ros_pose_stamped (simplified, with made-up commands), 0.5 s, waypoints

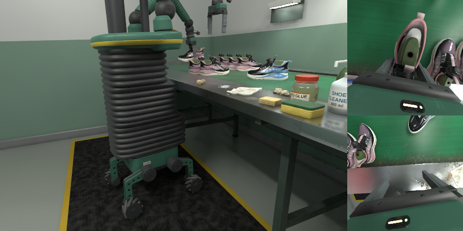R 382 -238 1067, 0 0 -100, 0 -100 0, 110. L 590 288 912, 14 -4 -99, -28 -96 0, 69. Base. Camera -553 -1301 989, 48 82 -30, 86 -51 -4
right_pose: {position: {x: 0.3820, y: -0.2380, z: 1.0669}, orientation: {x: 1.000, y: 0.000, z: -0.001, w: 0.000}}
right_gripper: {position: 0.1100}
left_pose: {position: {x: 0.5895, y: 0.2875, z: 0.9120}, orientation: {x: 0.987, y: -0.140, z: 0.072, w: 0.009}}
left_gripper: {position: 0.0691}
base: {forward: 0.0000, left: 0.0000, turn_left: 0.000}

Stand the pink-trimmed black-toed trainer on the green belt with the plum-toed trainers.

right_pose: {position: {x: 0.3815, y: -0.2376, z: 1.0671}, orientation: {x: 1.000, y: 0.000, z: 0.000, w: 0.000}}
left_pose: {position: {x: 0.6294, y: 0.2472, z: 0.8466}, orientation: {x: 0.982, y: -0.175, z: 0.076, w: 0.011}}
left_gripper: {position: 0.0591}
base: {forward: 0.0008, left: -0.0001, turn_left: 0.000}
